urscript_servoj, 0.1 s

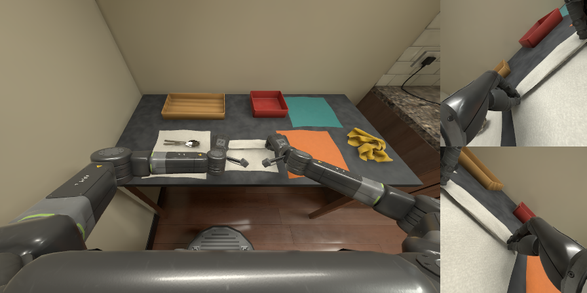R joints 33 56 -64 110 -5 -44 71, 500 -237 20, 41 0 -91, 90 17 40, 0, tips 15 42 126, 22 51 126, 2 48 125, -13 47 121, -28 49 109. L joints 58 18 -95 98 -5 -74 87, 500 -19 21, 41 0 -91, -90 17 -40, 0, tips 16 -40 125, 21 -51 126, 8 -48 125, -12 -47 122, -28 -49 109. Torso joints 368. Base. Head 0 53. Camera 68 -2 593, 60 0 -80, 0 -100 0
servoj([0.5821, 0.9749, -1.1086, 1.9153, -0.0879, -0.7670, 1.2326]) # right
rq_move(255) # right
set_thumb([0.015, 0.042, 0.126]) # right
set_index([0.022, 0.051, 0.126]) # right
set_middle([0.002, 0.048, 0.125]) # right
set_ring([-0.013, 0.047, 0.121]) # right
set_little([-0.028, 0.049, 0.109]) # right
servoj([1.0109, 0.3216, -1.6529, 1.7104, -0.0890, -1.2921, 1.5228]) # left
rq_move(255) # left
set_thumb([0.016, -0.040, 0.125]) # left
set_index([0.021, -0.051, 0.126]) # left
set_middle([0.008, -0.048, 0.125]) # left
set_ring([-0.012, -0.047, 0.122]) # left
set_little([-0.028, -0.049, 0.109]) # left
set_torso([0.368])
set_base([0.000, 0.000, 0.0000])
set_head([0.0005, 0.9182])

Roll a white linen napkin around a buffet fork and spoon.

servoj([0.6006, 0.9789, -1.1168, 1.9192, -0.0461, -0.7750, 1.2124]) # right
rq_move(254) # right
set_thumb([0.017, 0.058, 0.119]) # right
set_index([0.020, 0.045, 0.123]) # right
set_middle([0.004, 0.050, 0.123]) # right
set_ring([-0.013, 0.056, 0.122]) # right
set_little([-0.028, 0.055, 0.109]) # right
servoj([1.0163, 0.3224, -1.6457, 1.7125, -0.0612, -1.2912, 1.5101]) # left
set_thumb([0.017, -0.056, 0.117]) # left
set_index([0.020, -0.047, 0.123]) # left
set_middle([0.005, -0.050, 0.123]) # left
set_ring([-0.013, -0.055, 0.122]) # left
set_little([-0.029, -0.058, 0.110]) # left
set_base([0.000, 0.000, -0.0001])
